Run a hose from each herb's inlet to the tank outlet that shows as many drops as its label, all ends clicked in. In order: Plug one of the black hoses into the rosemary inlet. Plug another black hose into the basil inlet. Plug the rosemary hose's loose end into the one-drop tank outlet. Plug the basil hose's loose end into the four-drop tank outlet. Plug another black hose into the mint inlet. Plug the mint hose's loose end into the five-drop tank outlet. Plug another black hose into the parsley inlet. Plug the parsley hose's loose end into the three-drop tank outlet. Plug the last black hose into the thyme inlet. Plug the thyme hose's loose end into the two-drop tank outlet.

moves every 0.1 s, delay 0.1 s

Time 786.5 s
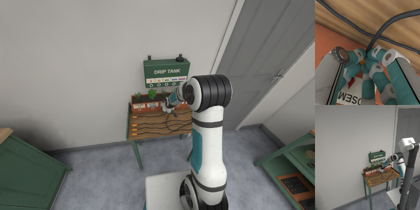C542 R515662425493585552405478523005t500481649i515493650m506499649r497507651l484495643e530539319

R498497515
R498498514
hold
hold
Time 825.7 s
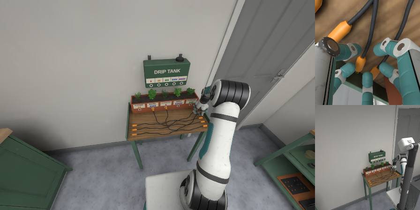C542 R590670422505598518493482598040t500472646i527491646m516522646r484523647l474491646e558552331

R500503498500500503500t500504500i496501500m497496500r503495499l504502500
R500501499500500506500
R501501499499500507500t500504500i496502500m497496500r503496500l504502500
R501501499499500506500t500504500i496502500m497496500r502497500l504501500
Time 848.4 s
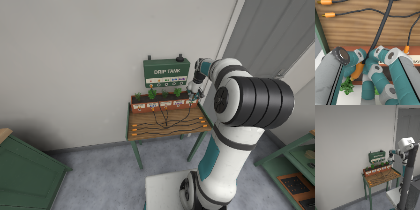C542 R553612404500599513428491569004t500483648i516496648m505501649r496508651l475490646e539530296

R459483513501484499500
R464488523501484499500
R473495530501485499500
R482500532501487499500
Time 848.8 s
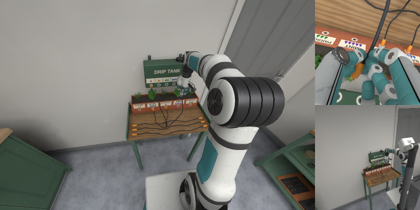C542 R535605412499599515413492549004t500483648i516496648m505501649r496508651l475490646e536532303

R491502527501490500500
R496502519501492500500
R499501509
R500500502
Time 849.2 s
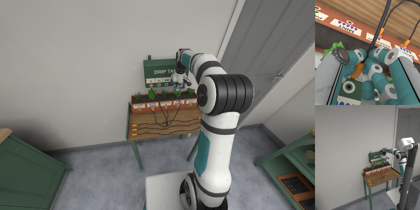C542 R531607422498599515407493535004t500483648i516496648m505501649r496508651l475490646e536536311

hold
hold
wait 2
R502499499
hold
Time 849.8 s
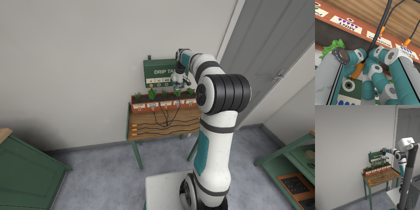C542 R531607423498599516407493536004t500483648i516496648m505501649r496508651l475490646e536535311

R502499499
hold
hold
hold
R499498506498500500500
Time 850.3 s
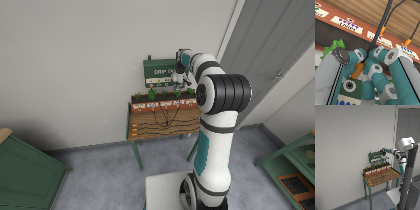C542 R531607423498599516407493536004t500483648i516496648m505501649r496508651l475490646e536535311

R497497512497500500500
R497499512
R499499508499499500500
R500498505
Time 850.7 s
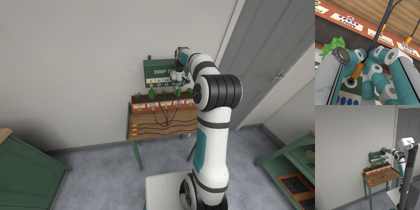C542 R530606427498599512407494536004t500483648i516496648m505501649r496508651l475490646e535539318

R500499504501500500500
R500498503504500500500
R501498502507500501500
hold
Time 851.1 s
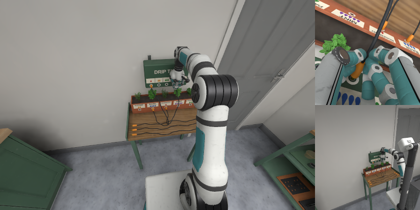C542 R530606429498599516407493535004t500483648i516496648m505501649r496508651l475490646e535538317

Ri491502495m493497497r506489494l504503498
R501499501501500500500t500509496i490503495m492496496r507488494l505503498
Rt500510495i489503494m492495495r507487493l505504497
Rl505504497
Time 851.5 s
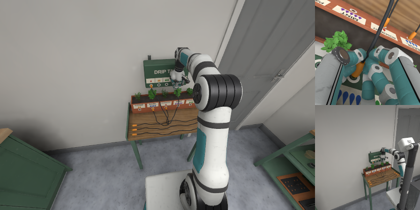C542 R530606430498598519407491535004t500483648i516496648m505501649r496508651l476491646e535538316

R500499501502500500500r507487493
R500499501508500501500t500511495i488503494m491494495l506504498
R500499502515500503500t500512494i487504493m490493494r508486491l507504497
R500498505519500503500t500513494i485504492m489492493r509484491l508505497
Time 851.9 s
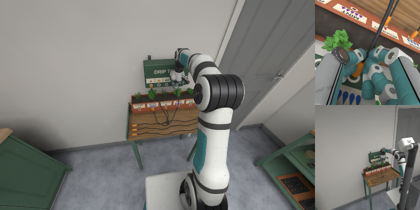C542 R530606430497597526407488534004t500483648i516495648m505500649r497508651l477490646e536535311

R499498508519500503500t500514493i484505491m489490492r510483490l508505496
R499499509517500502500t500513493m489491492
R499498512515500502500t500514493l507506496
R498497514510499502500m488491492
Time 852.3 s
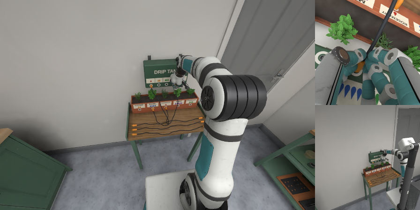C542 R529606432494587548408477530004t500483648i514496647m505500648r498507650l480489645e536531303

R498497516r509484490
R499498514503500500500t500511495i490503494m491495495r507488493l501504499
R499498514i490503495m491496496l500504500
R500498514r506489494
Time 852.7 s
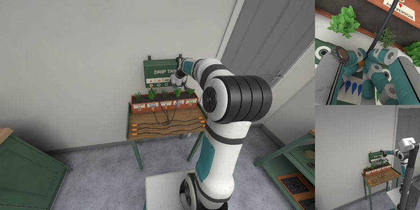C542 R529606434493585552408475529004t500482649i516494648m506498648r498506650l481491644e536531303

hold
Rt500513494i487505493m489497495r506489493l501502499
Rt500514494i486506493m489495495r507487493l502502499
Rt500515493i484506492m488494494r508486492l504502499
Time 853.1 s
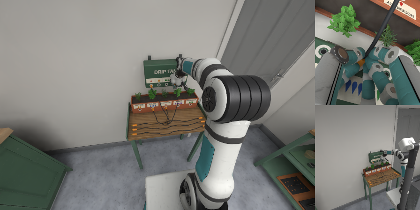C542 R529606435493585552408475530005t500480649i516494648m506497648r498505650l481493644e536532304

Rt500517492i483507491m487493493r508485491l505502498
R501499510
R501499504
R501499499r508486491
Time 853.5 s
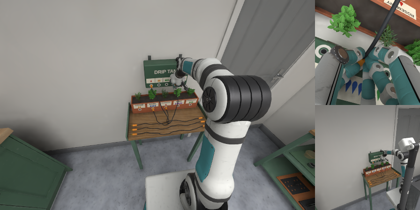C542 R529606434493585553408474530004t500481649i516494648m506498648r499505649l481494644e536531302

R501499497t500513494i487505493m489496495r506489494l501500499
R502500497t500512494i489505494m493496496r505491495l500499500
R502499498t500506496i494503496m498503499r500498498l497499501
R501498498t500497498i504499498m509518503r491510500l494498503
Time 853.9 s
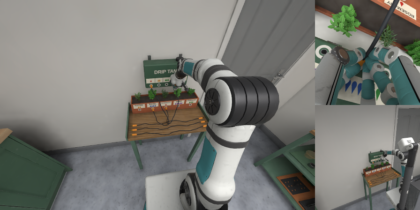C542 R529606432493584554408474528005t500482649i517494648m506499648r498506650l481494644e536531299

R501495495t500491498i509497498m513524500r487516497l492498503
R502491491t500490498i510497499m514525500r485518498
R503486487i509497500m506515498r490513497
R503483483500501500500t500497500i504499500
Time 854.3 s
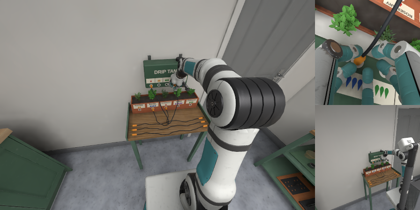C542 R529602429493584554408474528038t500472646i526492647m517521648r485521648l474492646e536529295

R505484477503505502500m499502499
R508486470505509504500
R513485463507513505500
R519484460507515506500
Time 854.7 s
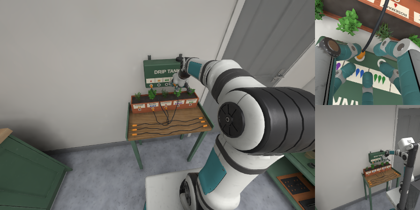C542 R533596417496579561413467538040t500472647i527491646m516523647r484523647l474492646e537527278

R526485462503516506500
R533487468498516506500
R540491476494516506500
R545494483492516506500
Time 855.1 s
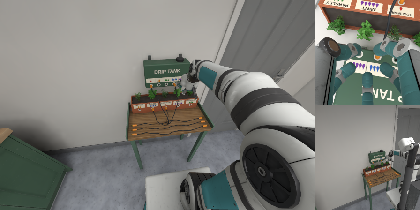C542 R547590403504579561429460557040t500472647i527491646m516523647r484523647l474492646e536527264

R549497489495517506500
R552500494498517506500
R552507498500517505500
R550516502501518505500
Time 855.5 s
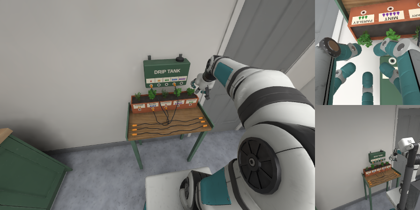C542 R569591399511582556450456575040t500472647i527491646m516523647r484523647l474492646e535527267

R543527503502518505500
R535537504502517506500
R526545504502517506500
R519549505501517507500
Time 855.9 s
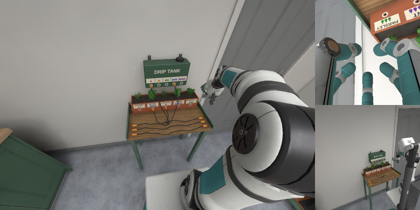C542 R585607400518582554476451584040t500472647i527491646m516523647r484523647l474492646e538527276

R512549505499516508500
R508547505496515509500
R505544505494514509500
R504540505492513509500
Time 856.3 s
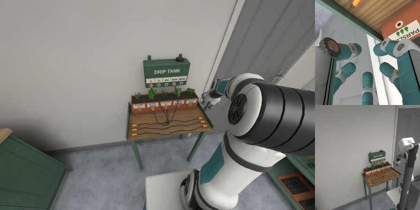C542 R589628403518587545503454589040t500472647i527491646m516523647r484523647l474492646e544528290

R502537504490512509500
R501536504489512509500
R500535504488512509500
R499535505488512509500
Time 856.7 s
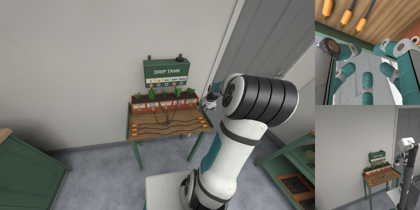C542 R589645404512596527526471592040t500472647i527491646m516523647r484523647l474492646e550534306

R498534505488512508500
R498532504489511507500
R499526503491509505500
R499518501494506504500
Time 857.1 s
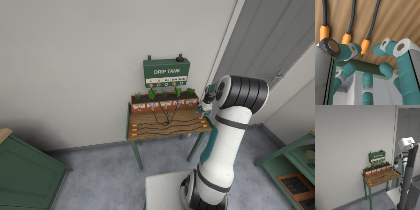C542 R588659406504600509543490590040t500472647i527491646m516523647r484523647l474492646e555543320

R499508500497503502500
hold
hold
hold
hold
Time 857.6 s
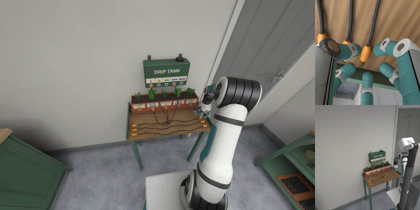C542 R588662406503600506546494589040t500472647i527491646m516523647r484523647l474492646e556544322

hold
R499499499
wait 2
R500501500
R497511502500499500500
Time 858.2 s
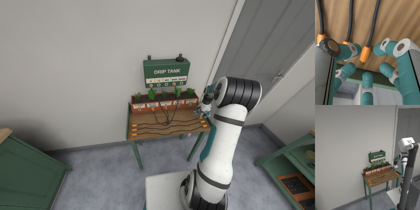C542 R588662406503600506546494589040t500472647i527491646m516523647r484523647l474492646e556544322

R494520505500498500500
R496521504
R499515501
R500510499
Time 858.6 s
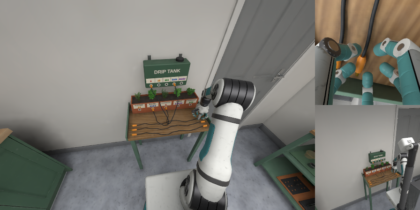C542 R586671408503600506544494589040t500472647i527491646m516523647r484523647l474492646e556548327

R500507499t500502500i499500500m499498500r501498500l501500500
R500505499t500506500i496501500m497496500r503495500l504501500
R500503499m497496500
R500502499t500505500i496501500m497495500r503495500l502500500
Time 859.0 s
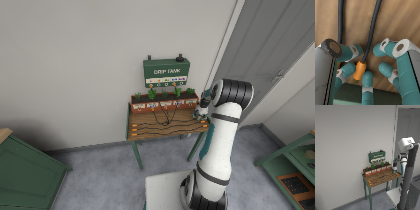C542 R586673408503600506544494589032t500477647i524492646m514520647r486520647l476492647e557549328

R500503499t500505500i496502500m497495500r504494499l499500500
R500504499t500505500i496502500m497495500
Rt500505500i496502500m496495500r504494499
R500504500t500504500i495501500m496495499r503494499
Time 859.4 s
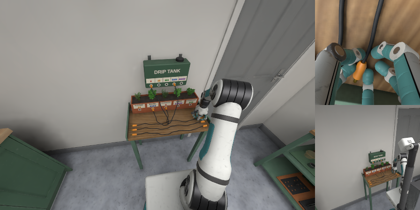C542 R586673408502600505544494589021t500482646i520494647m511514647r490517647l475491647e557549328

Rt500504500i495501500m496495499r503494499
Rt500504500i495501500m496495500r503493499
Rt500505500i494501500m497496500r503493499
Rt500505500i494502499m497496500r503493499
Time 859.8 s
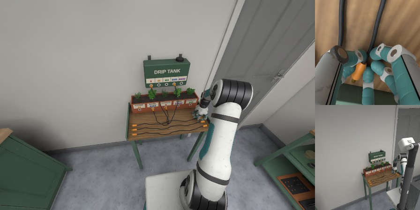C542 R586673408502600505544494590014t500484647i518494648m507510647r491514648l474491647e557549328

Rt500506500i493502499m497495500r504492499
Rt500501499i497501499m496495502r504491498
Rm496495502r506489500
Rt500501498i497500498m495494500r506488499
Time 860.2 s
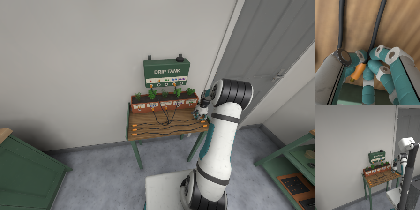C542 R586673408503600506544494589009t500484648i518495649m505505650r493511650l474490647e557549328

Rm495494498r506489498
R499504498t500504498i495501497m494497497l501502499
R499500498t500507497i490503496m492495496r506490494l506504498
R499496498t500510495i486504493m490493494r508486491l510506496
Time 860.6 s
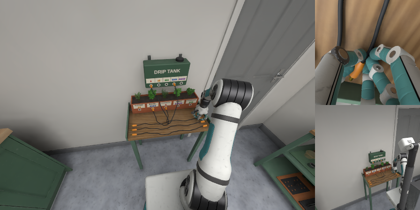C542 R586672408503600506544493589005t500483648i517495648m505501649r496508651l474489647e557549328

R499491498m490493494
R500487499t500509496i489503495m491494495r507488493l507504497
R500487499t500507497i492502496m493497497r504490495l504503498
R500492499i493502496l503503498
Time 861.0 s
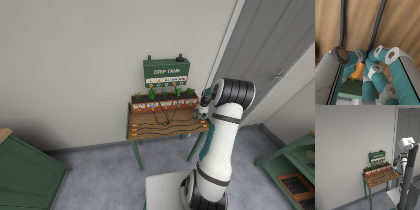C542 R586668408503600506544494589004t500483648i516495648m505501649r497508651l476490646e556547326

hold
Rm493497497
hold
R500498499
R497496498501496500500
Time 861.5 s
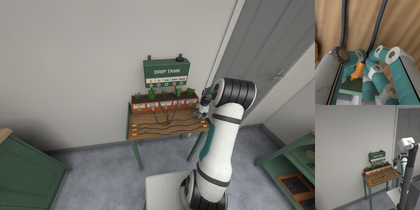C542 R586668408503600506544494589005t500483648i516495647m505501649r497508651l476490646e556547325

R494494497502492501500
R491490495502487501500
R489487494503483501500
R487487494503482502500
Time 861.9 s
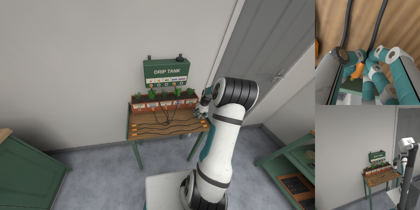C542 R583664407501600509530492595005t500483648i516495647m505501649r497508651l476490646e554543321

R487488495503482502500
R486489496503482502500
R486490496503482502500
R485491497503482501500
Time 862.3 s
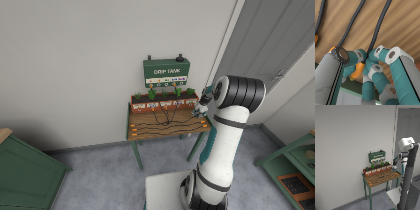C542 R577660405495599513503487599005t500483648i516495647m505501649r497508651l476490646e552540317

R484492498504482501500
R483494500504482502500
R484497502503482502500
R484500504503483502500
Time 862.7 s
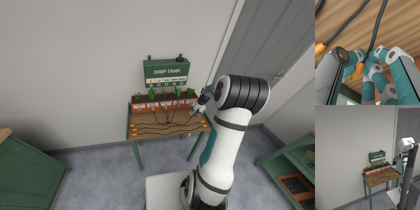C542 R569657405489598516476482595005t500483648i516495647m505501649r497508651l476490646e550538315

R484503505503483502500
R485505506503482502500
R486505507504482502500
R486504508504482501500
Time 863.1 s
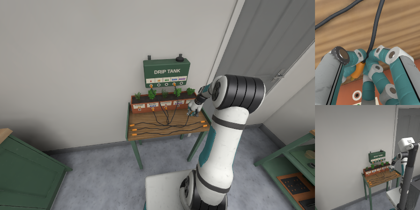C542 R562659408482597516451477584005t500483648i516495647m505501649r497508651l476490646e550540318

R485504508503482501500
R485504508503482502500
R486504508504482502500
R486504508504482502500
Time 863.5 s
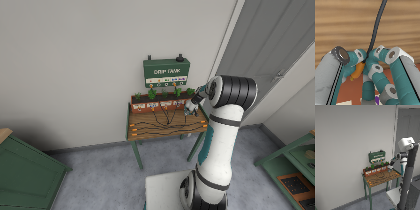C542 R556661412475596515431471566005t500483648i516495647m505501649r497508651l476490646e550543322

R486503509504483501500
R487503508503484501500
R488502507503485501500
R491501506502489501500
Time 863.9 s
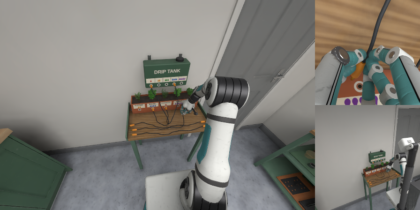C542 R549663416470594513417467544005t500483648i516495647m505501649r497508651l476490646e549546326

R494500504501493501500
R497500501501496501500
hold
hold
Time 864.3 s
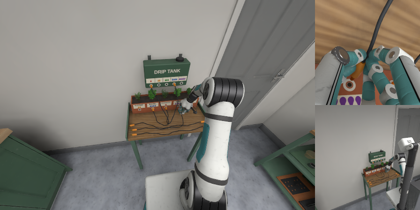C542 R547663418467594512413465535005t500483648i516495647m505501649r497508651l476490646e549547328

hold
R499499507498498499500
R497498514497497499500
R497499514498498500500
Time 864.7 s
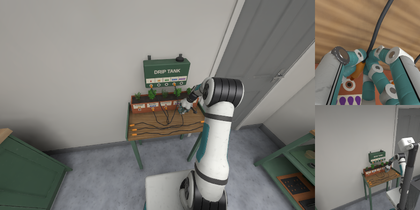C542 R546663420468594509412467534005t500483648i516495647m505501649r497508651l476490646e549550331

R499499509
R500499505
R499498504501500500500
R499498503504501500500
